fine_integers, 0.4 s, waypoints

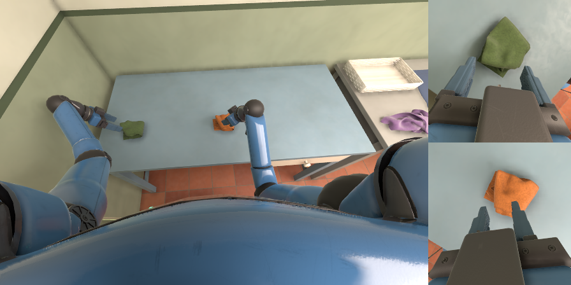R 545 -116 913, 41 32 -85, 61 -79 0, 40. L 584 455 896, 14 -46 -88, -82 -55 15, 79. Base. Camera 93 -5 1581, 44 -4 -90, -9 -100 0
54485,-11641,91339,-27141,-9220,-7628,4038,58446,45480,89583,24456,-12449,4879,7916,0,0,0

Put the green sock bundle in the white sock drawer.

54483,-11655,91337,-27139,-9220,-7631,4038,58785,45197,89680,23043,-16417,4015,8916,5,-2,0
